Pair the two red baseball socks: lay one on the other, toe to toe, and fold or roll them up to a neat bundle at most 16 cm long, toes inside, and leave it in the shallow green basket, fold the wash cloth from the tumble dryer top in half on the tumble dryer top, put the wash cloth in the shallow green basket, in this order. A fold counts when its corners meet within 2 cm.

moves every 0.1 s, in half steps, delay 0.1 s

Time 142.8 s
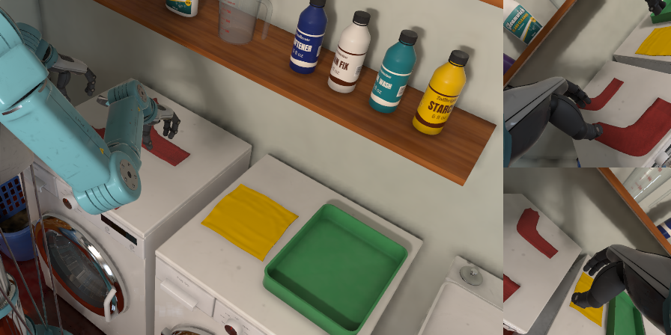C542 R469707495503600504558495581052t515514624i521580625m504581625e461654397 L409707533503600504428505431052t515486624i521419625m504418625e319641516

R453510589504500498500e457500589 L486508587502508499500i500499500
R456510583e458496582 L488508582502508499500
R472506554e471496552 L494504551
Re490498519
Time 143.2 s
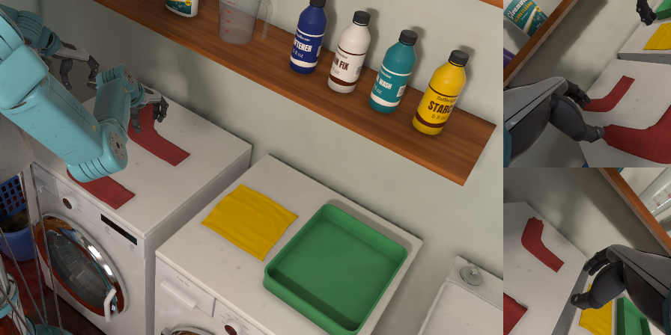C542 R460709513503600505558494581055t515512624i521581625m504582626e452654416 L406709551505600505424507436056t515489624i521418625m504417625e319635521

L502498499
hold
hold
hold
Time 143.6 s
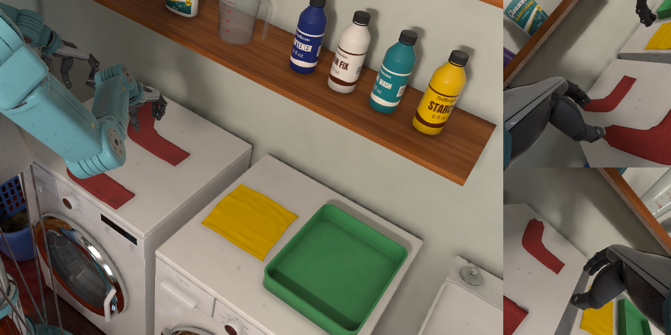C542 R459709514504600506558493581055t515512624i521581625m504582626e451654418 L406709551505600505424507436056t515489624i521418625m504417625e319634521

L498502501
R501502502
hold
hold
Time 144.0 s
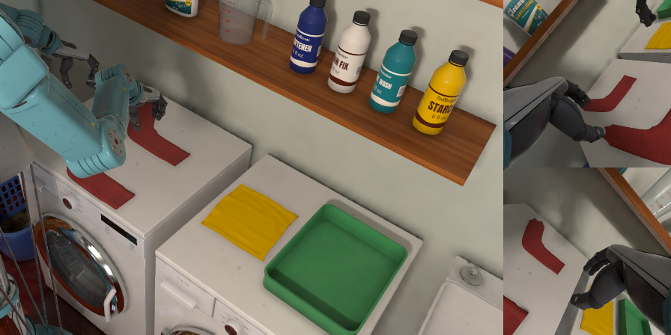C542 R459709514504600506558493581055t515512624i521581625m504582626e451654418 L406709551505600505424507436056t515489624i521418625m504417625e319635521

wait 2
R500498500
hold
Re502508499 Le497502506
Re504514500 Le495504507
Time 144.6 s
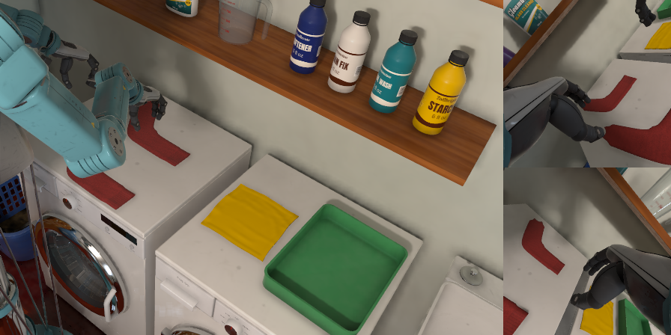C542 R459709514504600506558493581055t515512624i521581625m504582626e451654418 L406709551505600505424507436056t515489624i521418625m504417625e319635521

R500500500e504516500 Le495508507
Re504516500 L500498500e494510506
Re504520500 Le494512506
Re504522500 Le493512508
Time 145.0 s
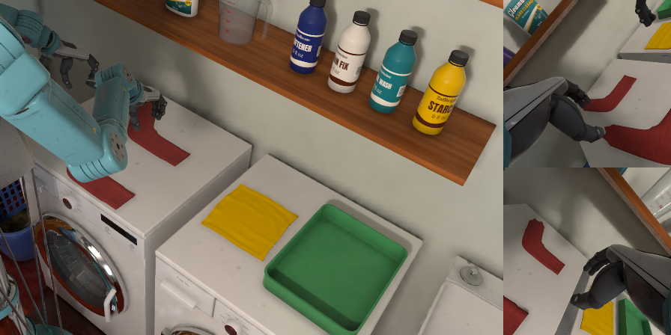C542 R459709514503600506558493581055t515512624i521581625m504582626e452657418 L406709551505600505424507436056t515489624i521418625m504417625e318636523

Re507524501 Le493514508
Re508526502 Le493518508
Re508528502 Le493518508
Re506530503 Le491518509
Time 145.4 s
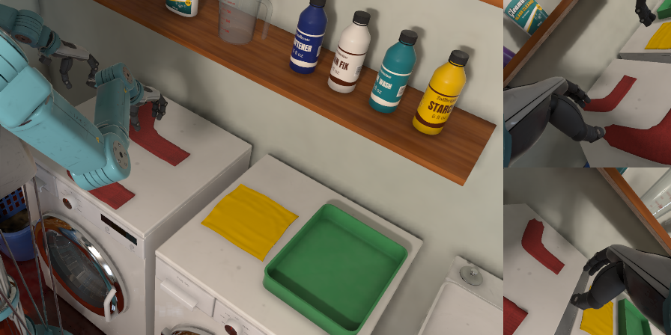C542 R459709514504600506558493581055t515512624i521581625m504582626e453663418 L406709551505600505424507436056t515489624i521418625m504417625e316639524

R500498500e506532503 Le491520509
Re507534505 Le491522509
Re508534507 L501498502e491524509
Re508534507 Le493524508
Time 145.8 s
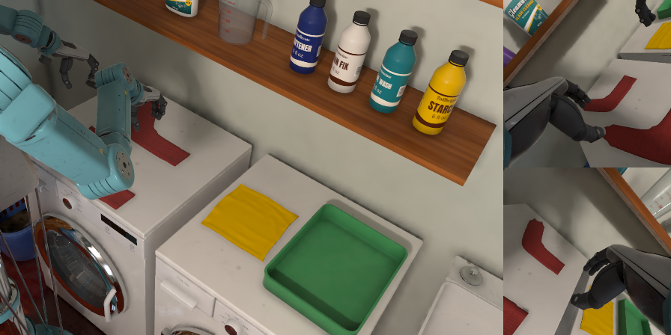C542 R459709514504600506558493581055t515512624i521581625m504582626e455669419 L406709551505600505424507436056t515489624i521418625m504417625e315644526

Re509534509 Le494522510
Re507534510 Le494522510
Re507534510 Le493524508
Re508532511 Le496524509
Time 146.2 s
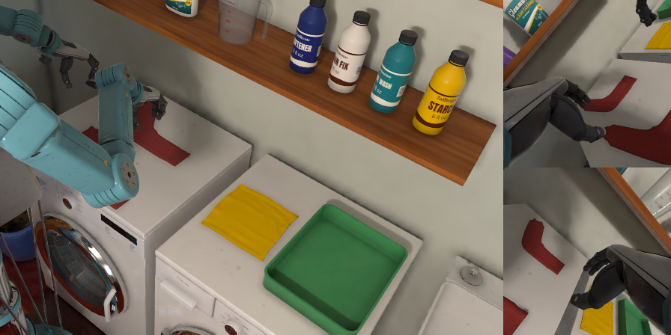C542 R459709514504600506558493581055t515512624i521581625m504582626e457677420 L406709552505600505424507436056t515489624i521418625m504417625e313649528

Re507534512 Le496524509
R500500500e507534512 Le496524509
Re508532514 Le496524509
Re508532514 Le498524508
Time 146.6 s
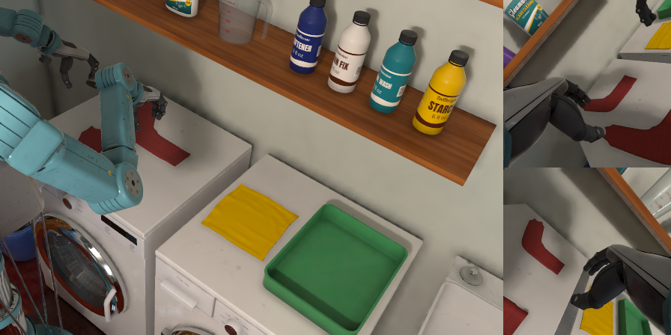C542 R459709514504600506558493581055t515512624i521581625m504582626e458684422 L406709552505600505424507436056t515489624i521418625m504417625e312654530

Re507532517 Le498526508
Re507532517 Le498526508
Re507530517 Le498524508
Re508528519 Le499524507
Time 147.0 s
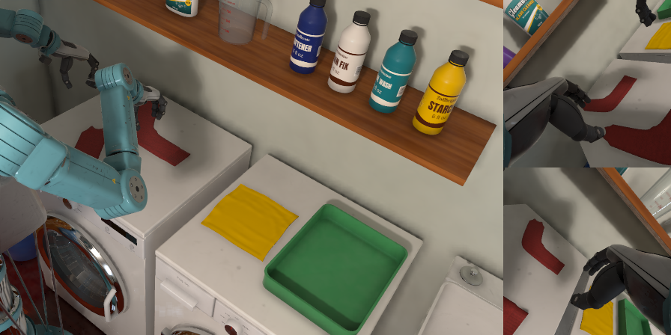C542 R459709514504600506558493581055t515512624i521581625m504582626e460691425 L406709552505600505424507436056t515489624i521418625m504417625e312659532

Re506528519 Le500524509
Re506530519 Le500524509
Re507530521 Le500526509
Re507528521 L500500500e500526509
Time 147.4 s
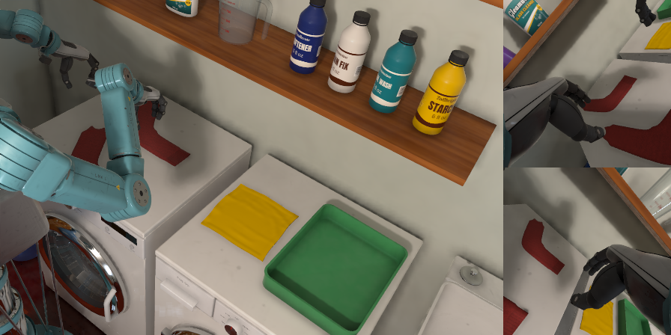C542 R459709514504600506558493581055t515512624i521581625m504582626e461697429 L406709552505600505424507436056t515489624i521418625m504417625e312664534

R500500500e507526521 Le502526508
Re507526521 Le502524508
Re505526522 Le502524508
Re506520519 Le502520508
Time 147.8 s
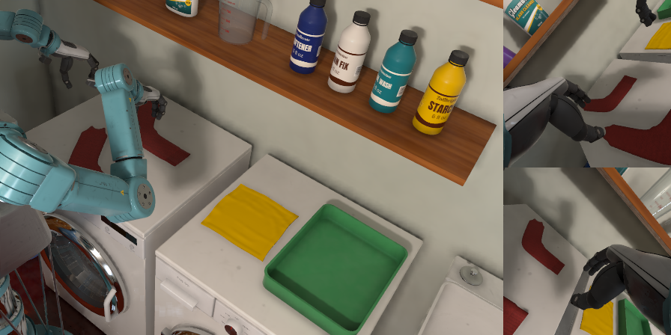C542 R459709514504600506558493581055t515512624i521581625m504582626e463703434 L406709552505600505424507436056t515489624i521418625m504417625e312670535

R500502500e504516516 Le503516505
Re503514514 L500502500e503514505
Re502512512 Le502514504
Re503510510 Le502512504
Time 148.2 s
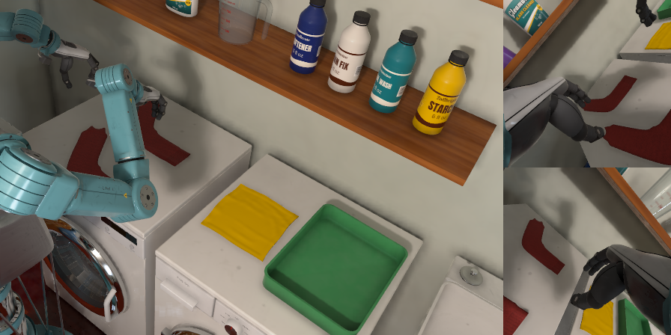C542 R459709514504600506558493581055t515512624i521581625m504582626e464707437 L406709552505600505424507436056t515489624i521418625m504417625e312674537

hold
Re501508506 Le501508502
R500502500
hold
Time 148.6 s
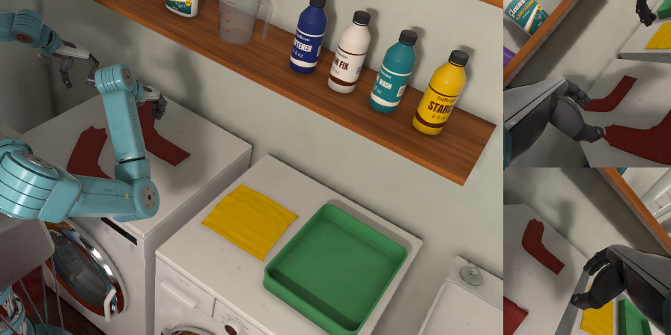C542 R459709514504600506558493581055t515512624i521581625m504582626e464709439 L406709552505600505424507436056t515489624i521418625m504417625e313676537

hold
hold
hold
R500500500e502502504 Le501504502
Re502504508 L500500500
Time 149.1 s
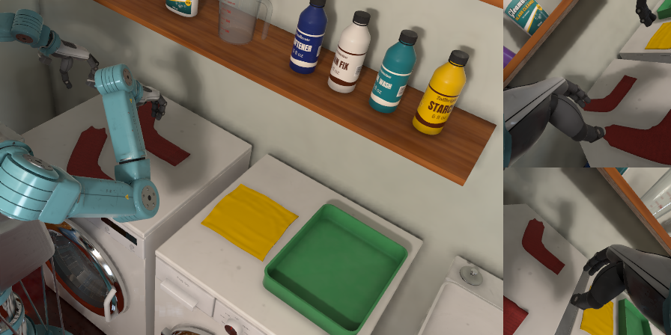C542 R459709514504600506558493581055t515512624i521581625m504582626e464709439 L406709552505600505424507436056t515489624i521418625m504417625e313676537

Re503506510 Le502508504
R500498500e502508512 L500498500e502508504
Re501510515 Le503512505
Re503512519 Le504516507
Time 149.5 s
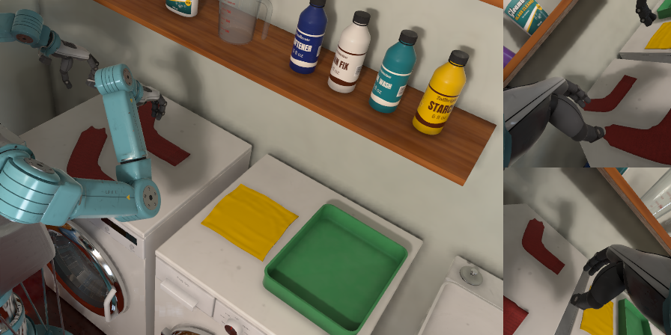C542 R459709514504600506558493581055t515512624i521581625m504582626e465711441 L406709552505600505424507436056t515489624i521418625m504417625e313678538

Re509512520 Le504518507
R500498500e538494516 Le507520508
Re564474509 L500498500e507522510
Re567466507 Le509524509
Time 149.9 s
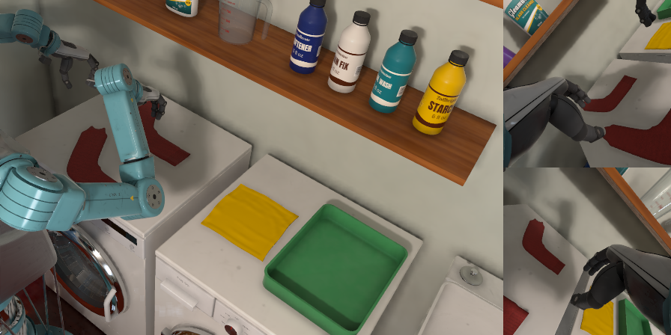C542 R459709514504600506558493581055t515512624i521581625m504582626e468712444 L406709552505600505424507436056t515489624i521418625m504417625e314681540

Re558468507 Le510526510
R500500500500500500500e548472508 Le510526510
Re539476509 Le510524510
Re532478508 Le510524510
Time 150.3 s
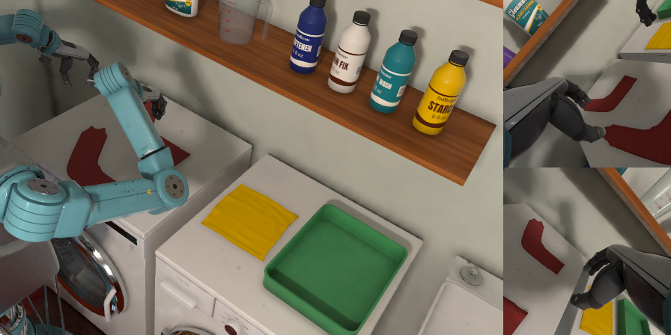C542 R459709514504600506558493581055t515512624i521581625m504582626e481706446 L406709552505600505424507436056t515489624i521418625m504417625e316687542

Re527482508 Le510522510
Re523484508 Le511522512
Re519488510 Le513524511
Re516492509 Le513524511
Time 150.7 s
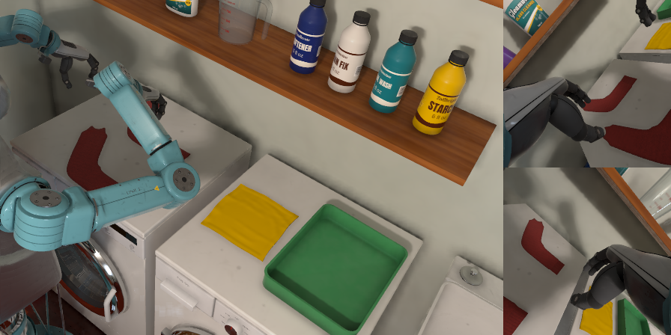C542 R459709514504600506558493581055t515512624i521581625m504582626e487702447 L406709551505600505424507436056t515489624i521418625m504417625e319692544

Re513494511 L500502500e513524511
R500500500e510498510 Le513522511
R501502502e508498507 Le512518509
Re507496505 Le508514507
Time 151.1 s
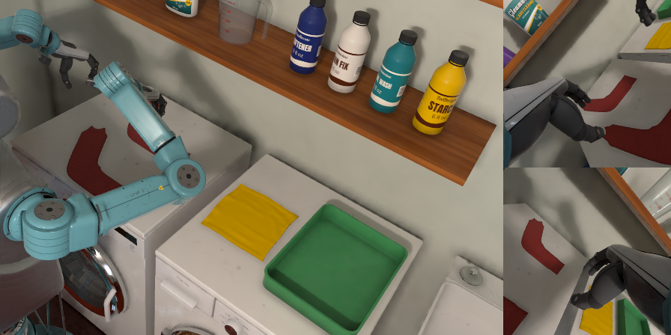C542 R459709514504600506558493581055t515512624i521581625m504582626e490701450 L406709552505600505424507436056t515489624i521418625m504417625e321697547

L500502500
Re504500503 Le504508503
R500502500
hold
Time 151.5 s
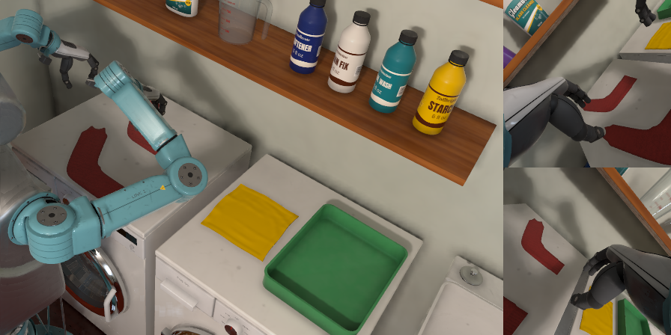C542 R459709514504600506558493581055t515512624i521581625m504582626e491700450 L406709552505600505424507436056t515489624i521418625m504417625e323698548

hold
hold
hold
hold
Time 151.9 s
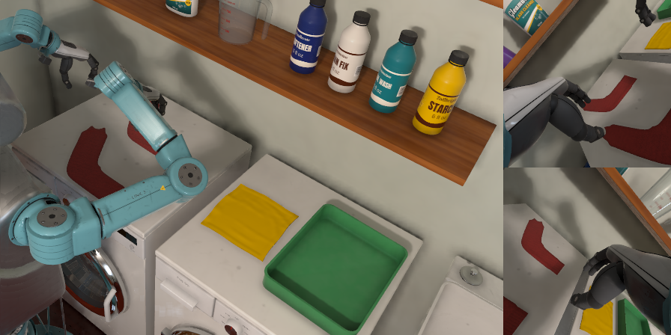C542 R459709514504600506558493581055t515512624i521581625m504582626e491700450 L406709552505600505424507436056t515489624i521418625m504417625e323699548

R509534525e507496492 L520534521500506500500
R518566550e509494488 L540566540500510500500
R523580563498502501500e504510495 L550582550500510500500
R523580563e495528507 L550580550500510500500
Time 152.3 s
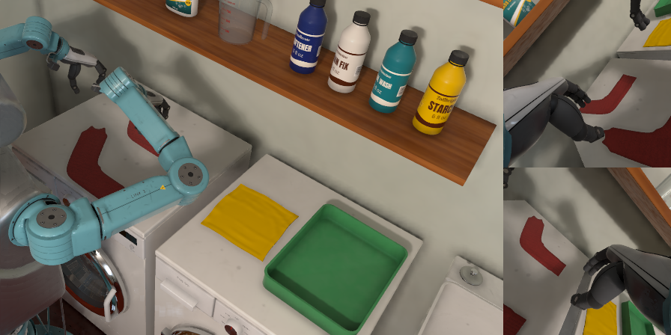C542 R462718521504600505558493581055t515512624i521581625m504582626e492700449 L411718557505600504421506439056t515489624i521418625m504417625e324703548

R522580561e489538513 L547580549500512500500
R522580561e485540515 L549580548499512498500
R520580562e482538517 L549580548501510497500
R521582559e480536518 L546578548502510499500
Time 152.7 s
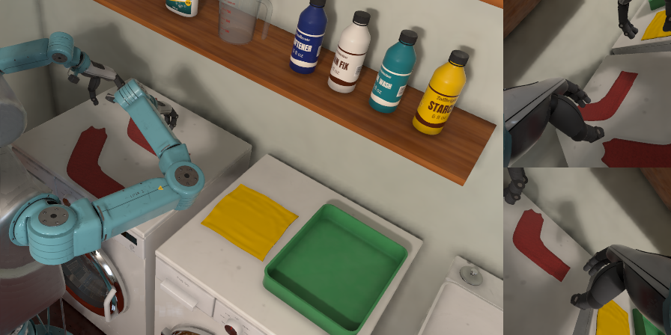C542 R466735533504600504559494581055t515512624i521581625m504582626e490706452 L422735567505600503416506446056t515489624i521418625m504417625e329711548

R518578554 L541576542502508499500
R516574546 L537574535
R514572538 L532572530502502499500
R512570535 L529570528
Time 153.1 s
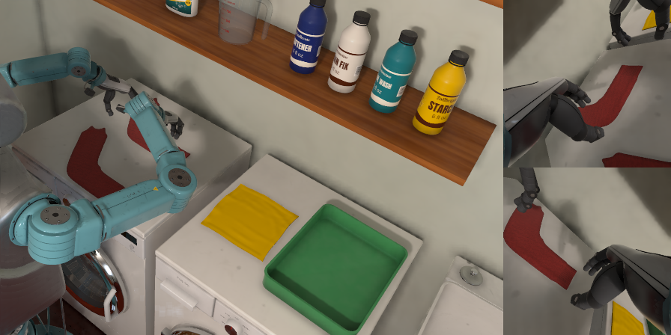C542 R470751544504600504559494581055t515512624i521581625m504582626e485713455 L430751576505600503414506450056t515489624i521418625m504417625e336717547

R511568533 L526568527
R510562531 L524562523
R506540519 L515540515
R501514506500500500500
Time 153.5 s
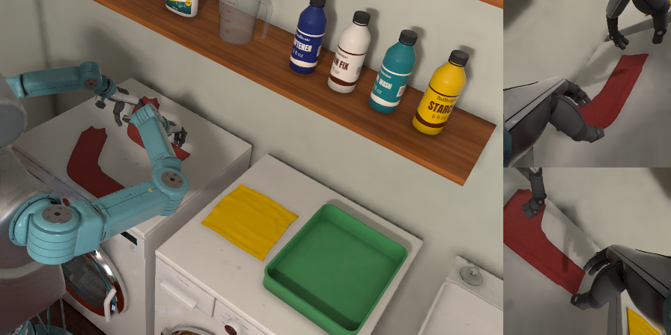C542 R472764551504600504559494581055t515512624i521581625m504582626e480719458 L435764581505600503414506450056t515489624i521418625m504417625e343723544

hold
R500500500
hold
R500504500 L500504500
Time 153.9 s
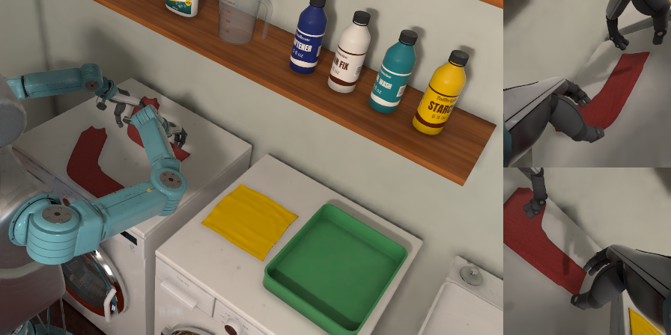C542 R472765551504600504559494581055t515512624i521581625m504582626e479720459 L436765581505600503414506450056t515489624i521418625m504417625e344724544

R500520500500498500500 L500522500500498500500
R501538502 L500540500
R502544504500498500500e495514498 L500544500
R501540502e496512500 L500538500
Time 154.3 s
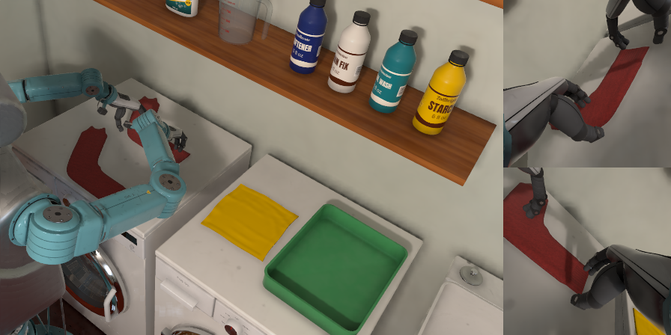C542 R472770551503600504558494582055t515512624i521581625m504582626e479722459 L436770581505600503414506449056t515489624i521418625m504417625e344726543

R500534500e496514497 L500536500
R500532500e495514498 L500530500
R501518502 L500518500
R502510499
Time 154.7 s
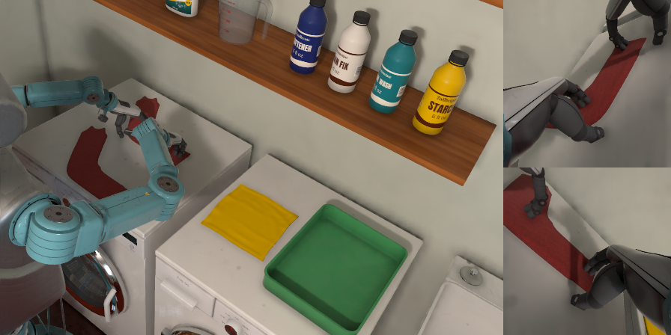C542 R472776552504600505557494582055t514511624i521581625m504582626e478725459 L436776581506600504414507449057t515489624i521418625m504417625e344729542

Rt501501500
hold
Rt501504501i500497500m500497500 Lt500497500i500503500m500502500
R501508502t500506501i500495500m500495500 L501508502t500495500i500505500m500505500
R505506504i500495500m500495500 L504506503i500505500
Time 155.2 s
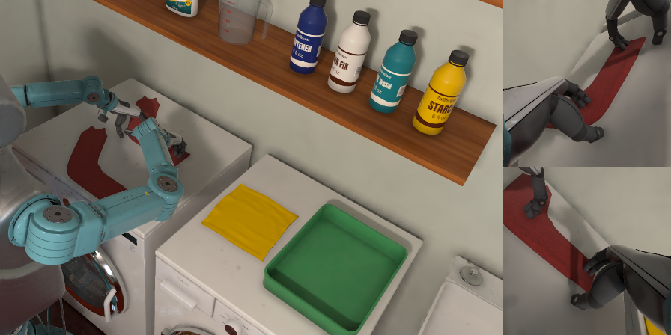C542 R472776551503600504557495582053t515512624i521580625m504580626e477725459 L436776581505600503414506449055t515489624i521419625m504418625e345729542

R506506506t501505500i500495500m500495500 L506504503t500495500i500505500m500505500
R506506506i500495500m500495500 L507504505t500495500i500505500m500504500
R506506506i500495500m500495500 L507504505t500495500i500505500m500504500
R506506506t501505500i500495500m500494500 L507504505t500495500i500505500m500504500
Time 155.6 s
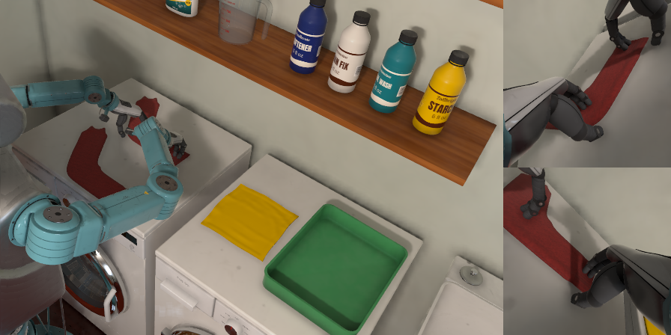C542 R473776552503600504557495582045t515514625i521573625m504574626e477724459 L437776582505600503414506449046t515487624i521426625m504424625e346729542

R506506506t500506500i500495500m500494500 L506506506t500495500i500505500m500504500
R506506506i500495500m500494500 L505506504t500495500i500505500m500504500
R506506506t500507500i500495500m500494500 L505506504t500495500i500505500m500504500
R506506506t500507500i500495500m500494500 L507506505t500494500i500505500m500504500
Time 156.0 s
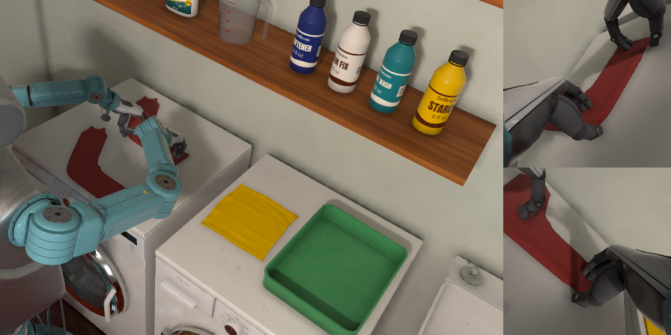C542 R474776553503600504557495582036t515516625i521567625m504566626e476724460 L437776582505600503414506449039t515485624i521432626m504429625e347728542

R506506506t501507500i500495500m500494500 L507506505t500494500i500506500m500504500
R506506506t501508499i500495500m500494499 L507506505t500494500i500506500m500504501
R506506506t500509499i500495500m500494499 L507506505t500494500i500506500m500504501
R506506506i500495500m500495500 L507506505t500493500i500506500m500505500
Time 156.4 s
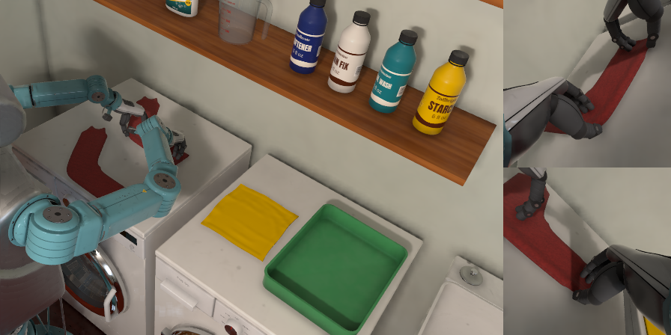C542 R474776554503600504557495582024t515521625i521561625m504559625e475724461 L439776583505600503414506449031t515482625i521439626m504434625e349728542

R506506506t500507500i500495500m500496500 L506506506t500493500i500506500m500506500
R506504506t500506500i500495500m500495500 L505506504t500492500i500506500m500506500
R506504506t500506500i500494500m500495500 L506506503t500492500i500507500m500505500
R506506506t500507500i500494500m500495500 L506506503t500492499i500507499m500506499
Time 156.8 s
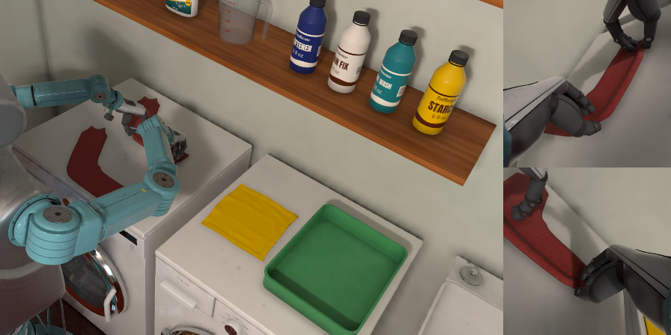C542 R475776555503600504557494582012t515527625i521555626m504553625e475724461 L440776584505600503414506449019t515477625i521445626m504441626e350728542

R505504504t500507500i500494499m500495500 L506506503t500491499i500507498m500506499
R505504504t500508500i500494499m500496500 L506506503t500492500m500505500
R506506506t500508500m500497500 L507506505t500494500m500504500
R506504506t500508499 Lt500494500m500504500
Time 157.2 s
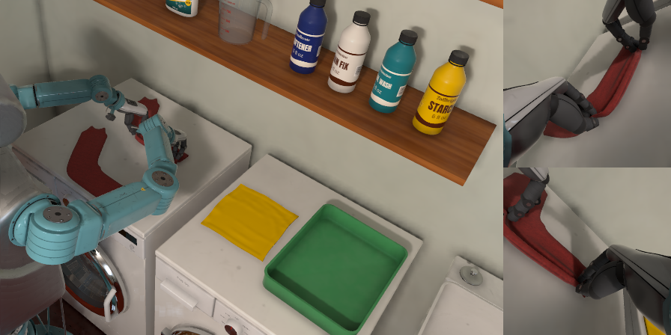C542 R476776556503600505557494582000t515533625i521549625m504548626e474723462 L441776584505600503414506449005t515470625i521452625m504447625e351728541

Rt500509499 L504506503t500492499m500505500
Rt500511499 Lt500491499m500505500
Rt502518494i499491496m500495497 L502504504t500491499
R501500502t503531487i498483492m501491495 L502500504t500495499i500499500m500501499
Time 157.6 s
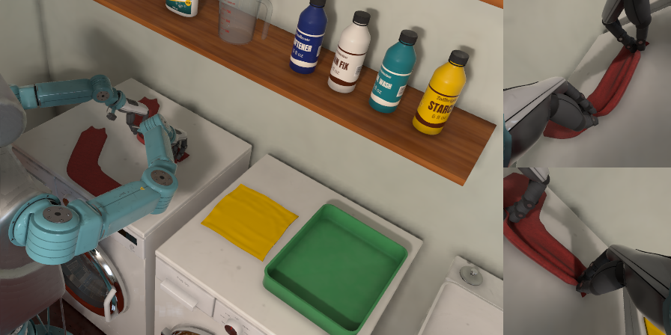C542 R476776557503600505557494582000t515536626i521548625m504548626e473723462 L442776585505600503414506449000t515467625i521451625m504452626e352728541

R502482504t505541478i496477487m501487492 L502484504t502482494i499509497m500505497
R500460504502500499500t505537480 L500462504t503469487i497518492m501510495e493476508
R495442498507500496500m500487492 L491442500503498494500t505461480i496525487m501513492
R485434494510500493500 L484434495505500488500m501513492
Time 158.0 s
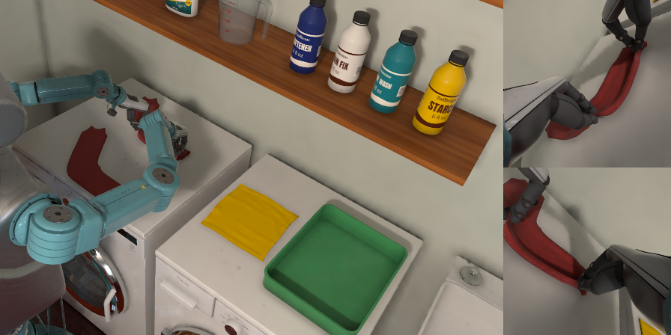C542 R476771557504600506557493582000t514540625i521544623m505547626e474721463 L442771585506600504414507449000t515464625i522451625m506453626e352725542

R476430490513500491500 L474432489508500485500
R467430486517500489500e525480487 L466430487509500484500
R456436478515500490500e519480490 L453434480509500484500
R445442475511500492500e510482497 L444440476507500487500
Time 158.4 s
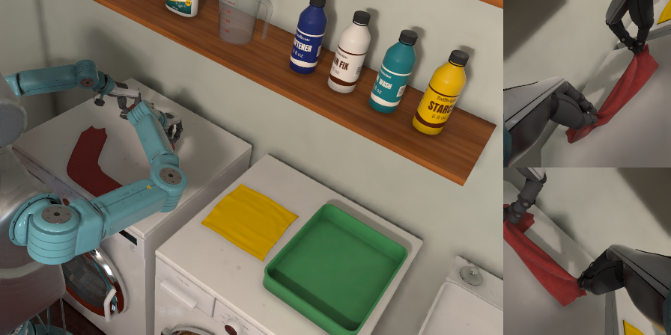C542 R471756555511598517556480580000t513541624i521543623m503547626e479718460 L436756583517598510416520450000t515464625i522451625m504453625e340723545

R436446474510500493500 L436448474506500490500
R432448471510502493500 L433450473506502490500
R429450470508502493500 L430450472506502490500
R427450471508500493500 L429450470504500491500
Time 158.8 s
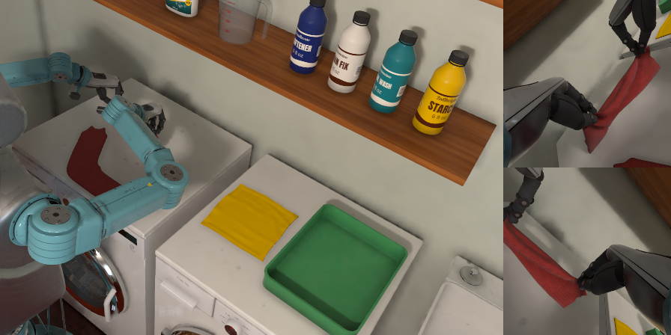C542 R458744549517596524555470578000t513541624i521543623m503548626e480715460 L422744578525595516418530451000t515464625i522451625m504453625e323721545

R427450471508500493500 L429450470503500489500
R433454473508500493500e477478521 L435456472504502491500
R458472482504500495500e485482515 L459472483
R485490494 L485490494499500498500
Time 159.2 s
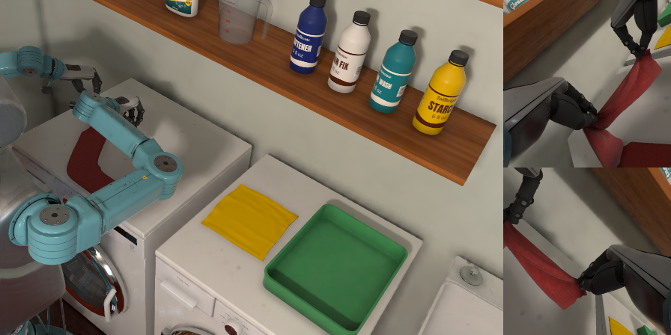C542 R443734544521593530554463576000t513541624i521543623m503548626e476711463 L409734572532593520420538453000t515463625i522451625m504453625e305717541

hold
hold
hold
hold
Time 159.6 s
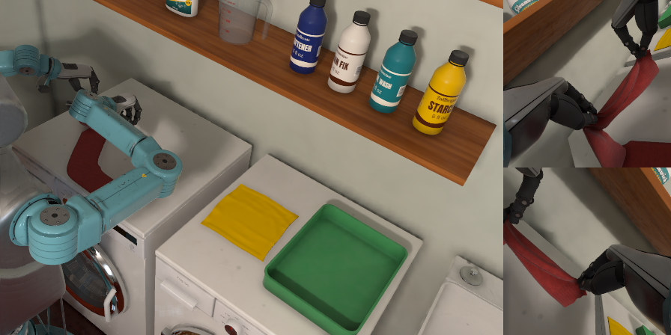C542 R443733543522593530554463576000t513541624i521543623m503548626e476710464 L408734571532593519420537453000t515463625i522451625m504453625e303716540

hold
hold
hold
hold
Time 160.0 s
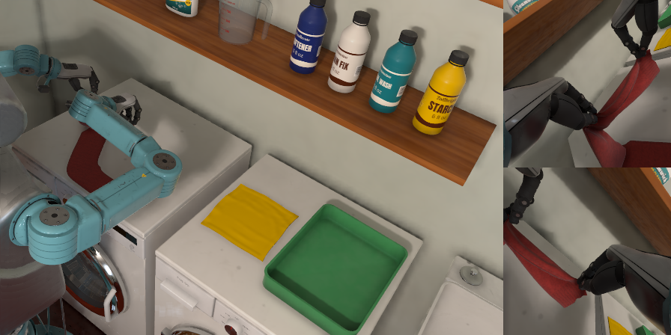C542 R443733543522593530554463576000t513541624i521543623m503548626e476710464 L408734571532593519420537453000t515463625i522451625m504453625e303716540

hold
hold
hold
hold
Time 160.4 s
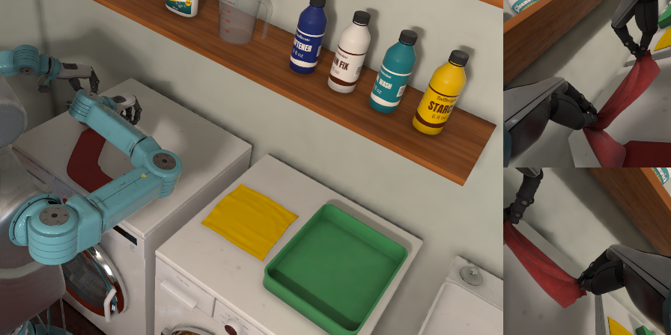C542 R443734543522593530554463576000t513541624i521543623m503548626e476710464 L408734571532593519420537453000t515463625i522451625m504453625e303716540

hold
hold
hold
hold
